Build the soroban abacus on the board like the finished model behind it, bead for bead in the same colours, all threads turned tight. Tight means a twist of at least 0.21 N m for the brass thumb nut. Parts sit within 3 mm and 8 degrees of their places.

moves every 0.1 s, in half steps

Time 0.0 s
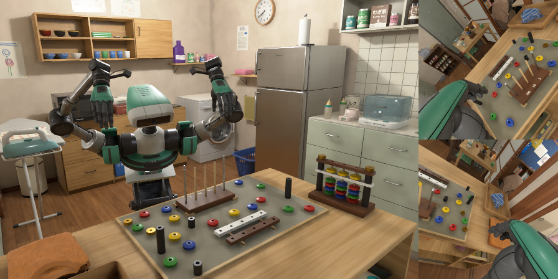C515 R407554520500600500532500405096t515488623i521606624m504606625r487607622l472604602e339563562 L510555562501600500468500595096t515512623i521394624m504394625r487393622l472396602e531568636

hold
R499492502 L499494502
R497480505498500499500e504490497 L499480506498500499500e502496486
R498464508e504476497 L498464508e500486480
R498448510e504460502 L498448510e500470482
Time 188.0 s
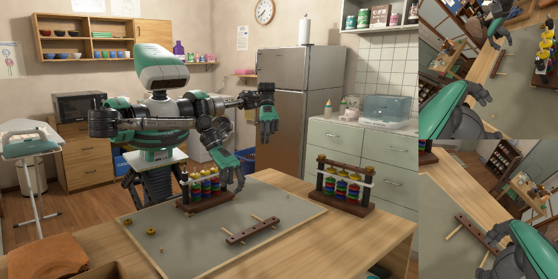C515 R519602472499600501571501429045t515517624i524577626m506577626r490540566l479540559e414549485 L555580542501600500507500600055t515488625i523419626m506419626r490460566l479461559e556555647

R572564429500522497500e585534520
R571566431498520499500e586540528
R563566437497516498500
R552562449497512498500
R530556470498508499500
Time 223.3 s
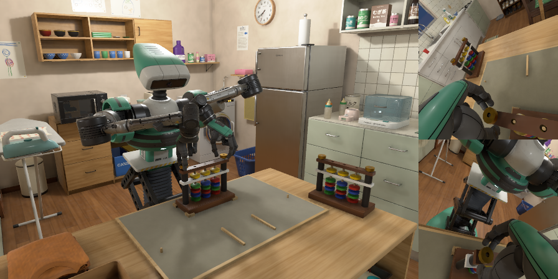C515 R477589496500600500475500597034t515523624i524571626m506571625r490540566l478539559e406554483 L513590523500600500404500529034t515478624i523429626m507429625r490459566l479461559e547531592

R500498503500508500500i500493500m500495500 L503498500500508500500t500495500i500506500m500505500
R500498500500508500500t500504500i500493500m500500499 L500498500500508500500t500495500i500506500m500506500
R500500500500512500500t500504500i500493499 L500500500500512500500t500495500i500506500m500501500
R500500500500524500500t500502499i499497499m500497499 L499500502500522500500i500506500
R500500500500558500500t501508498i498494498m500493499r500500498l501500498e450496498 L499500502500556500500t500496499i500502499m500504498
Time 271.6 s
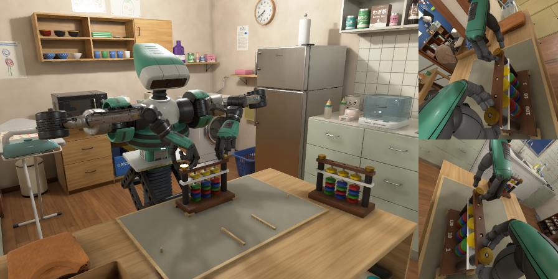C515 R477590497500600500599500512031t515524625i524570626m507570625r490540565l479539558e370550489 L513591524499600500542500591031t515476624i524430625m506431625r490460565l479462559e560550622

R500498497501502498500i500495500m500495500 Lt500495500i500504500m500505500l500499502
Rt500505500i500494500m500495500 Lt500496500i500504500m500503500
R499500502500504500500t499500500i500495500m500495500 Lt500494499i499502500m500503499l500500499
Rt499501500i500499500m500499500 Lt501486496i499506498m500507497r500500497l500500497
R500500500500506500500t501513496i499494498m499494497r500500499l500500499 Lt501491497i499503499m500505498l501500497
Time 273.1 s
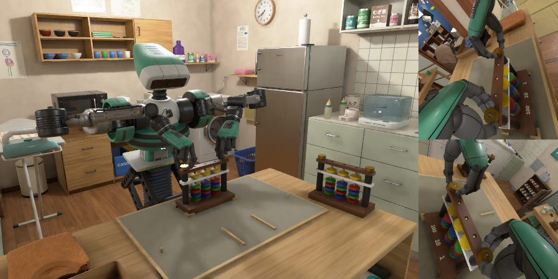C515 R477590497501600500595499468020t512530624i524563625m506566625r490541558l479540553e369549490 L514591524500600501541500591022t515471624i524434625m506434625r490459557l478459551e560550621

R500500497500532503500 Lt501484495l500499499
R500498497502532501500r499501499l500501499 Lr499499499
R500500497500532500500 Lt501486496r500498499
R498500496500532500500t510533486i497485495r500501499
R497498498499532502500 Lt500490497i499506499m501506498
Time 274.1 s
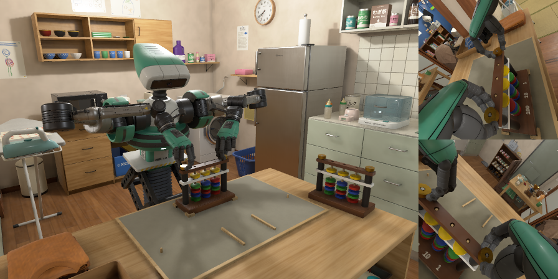C515 R477590497501600500574499433020t511530624i524563625m507566625r490543556l478542551e376544488 L514591524500600501541500591022t515470624i524433625m506434625r490457556l478458551e560550621

R498498496500514503500 Lt500489497m500507498
R497500498499514502500t514533486i497484494
R497500498500512500500 Lt500486496i499508498m500508497
R497498498500512500500 Lt501485496m500509497
R500498497502512501500 Lt501486496m500508497
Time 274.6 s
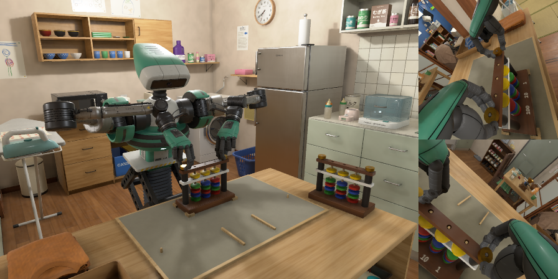C515 R477590497501600500569500427019t512530624i526562625m507565625r490543556l478542551e378543488 L514591523500600501541500591022t515471624i524434625m506434625r490457556l478458551e560550621

R500500497499512502500t515533486 Li498507498
R498500499500512500500
R498498499500512500500 Lt500488497
R500498497502512501500t516533485i495484493 Lm500507498
R500498497500512503500
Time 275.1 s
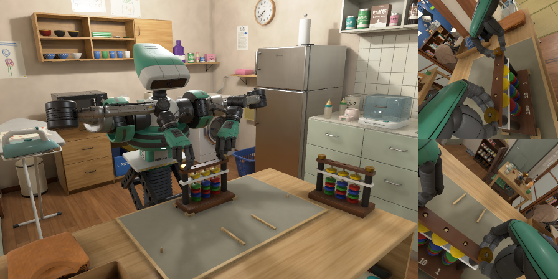C515 R477590497501600500562500422019t513530624i526562625m507565625r490543556l478542551e380542488 L514591523500600501541499591022t515471624i523434625m506434625r490457556l478458551e560550621

R498500499500512500500
R498500499500514500500
R498498499500514500500
R500500500500498500500 L500500500i499506499
hold
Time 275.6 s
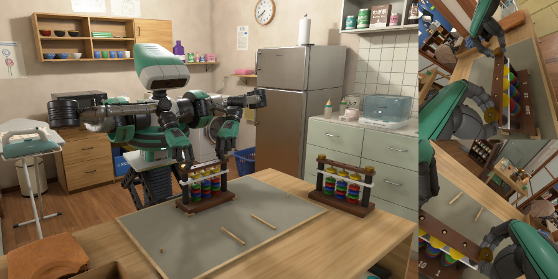C515 R477590497501600500559499419019t515529624i525562625m506565625r490543556l478542551e381542487 L514591523500600501541499591022t515471624i523433625m506434625r490457556l478458551e560550621

hold
L500500500
hold
Rt509524491i497488496m499487495 Lt500492498i500504499m500505498
R500498500t503507498i499496499m500496499 L500498500t500498500i500501500m500501500
Rt500499500i500501500m500501500 Lt500501500i500499500m500499500
R500498500t500499500i500502500 Lt500501500i500498500m500499500
Rt501499500i500502500m500502500 Lt500502500i500498500m500498500
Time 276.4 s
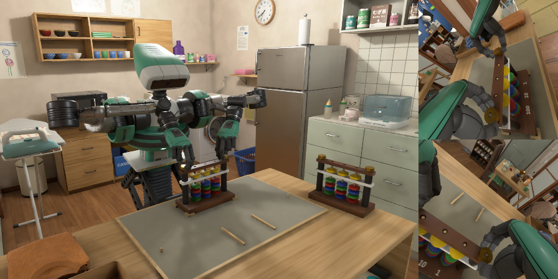C515 R477590497501600500559500419024t515527624i526565625m506567626r490543555l478542551e381542487 L514591523500600501541499591026t515473624i524432625m506433625r490457556l478458551e560550621

Rt501498500i500502500m500502500 Lt500502500i500498500m500497500
Rt501494500i499506500m500506500r500499502l500499501 Lt500507500i500494500m500493500r500501502l500501501
Rt501488500i499513500m500511500r500499504l500498504 Lt500510500i500491500m500491500r500502504l500501504
R500496500t500490500i498511500m500509500r500498507l501497504 L500496500i500493500r500504505l501502506
R500486500t499494500m500505500l501498505 L500484500r500502506l500501504
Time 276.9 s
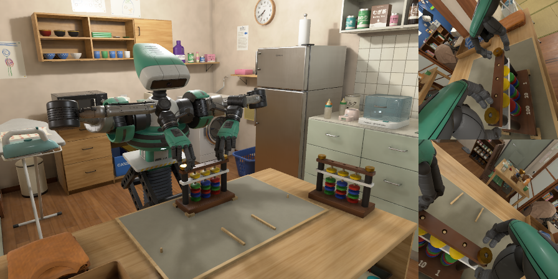C515 R477590497501600500559500419046t516516624i525577625m506578626r490541561l478539554e381542487 L514590523500600501541499591044t515482624i524423625m506423626r490460560l478460555e560550621

R499472502500498500500t499499500i499501500r500499503 L500468503r500500504
R497454500500494500500r500500502 L504446505500496500500r500499503l500500502
R491444496500488500500r500500502l501500502 L511434516500492500500r500500502
R473440485500480500500 L532436538500482500500r500500502
R455448480499470502500r500500502 L554448562500476500500r500500502l501500502
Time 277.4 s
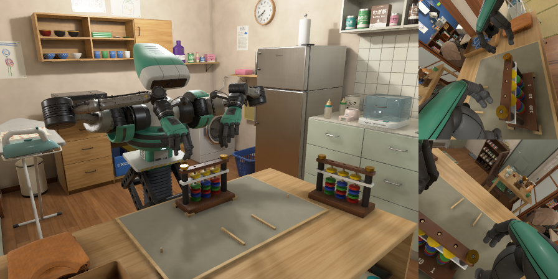C515 R474578495501600500567500426046t515516624i524577625m506578626r490541564l479539558e377540489 L518577528500600500534500594046t515483624i524423625m506423626r490460565l478460558e559547625

R443462476499464502500r500500502l500500502 L569460578500470500500
R442476475500464500500 L573468583500468500500
R441484472500464500500 L571474582500470500500l500501501
R441484472500464500500 L565478573501476498500
R440484473499464502500 L552482558503484500500
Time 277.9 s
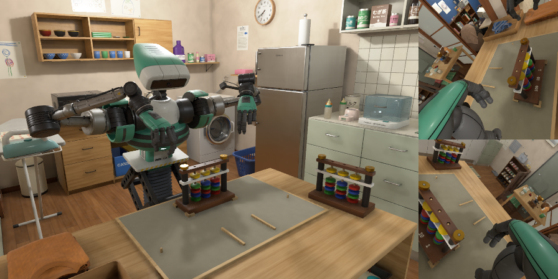C515 R461573489500600500585500447046t515516624i524577625m506578626r490541566l479539560e358549496 L534570546500600499512501599046t515484624i524423625m506423626r490459566l479461560e555552647

R439484472499464502500 L534488538503490500500
R438482469499464502500 L516494519
R438482469500468500500 L506498505
R449486475500476500500 L500500500500500500500
R463492483499484502500
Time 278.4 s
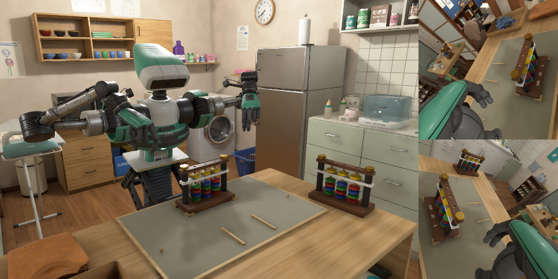C515 R445568482501600500597499474046t515516624i524577625m506578626r490541566l479539560e347555504 L538569551500600500508500600046t515484624i524423625m506423626r490459566l478461560e554554651

R482494491
hold
R500500500502500501500
hold
R499500502
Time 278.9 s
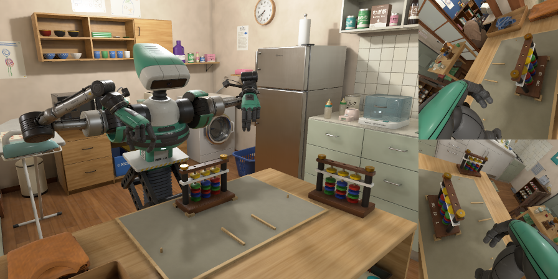C515 R444568481500600500597500476046t515516624i524577625m506578626r490541566l479539560e346555504 L538569551500600500507500600046t515484624i524423625m506423626r490459566l478461560e554554651

hold
hold
hold
hold
hold
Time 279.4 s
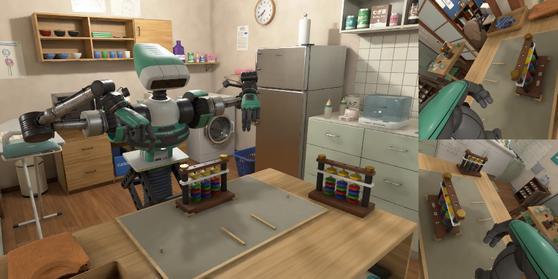C515 R444568481500600500597500476046t515516624i524577625m506578626r490541566l479539560e346555504 L538569551500600500508500600046t515484624i524423625m506423626r490459566l478461560e554554651

hold
hold
hold
hold
hold
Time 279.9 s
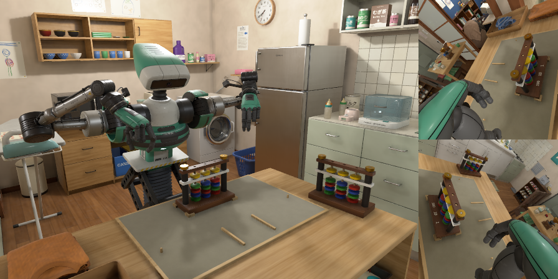C515 R444568481500600500597500476046t515516624i524577625m506578626r490541566l479539560e346555504 L538569551500600500508500600046t515484624i524423625m506423626r490459566l478461560e554554651

done
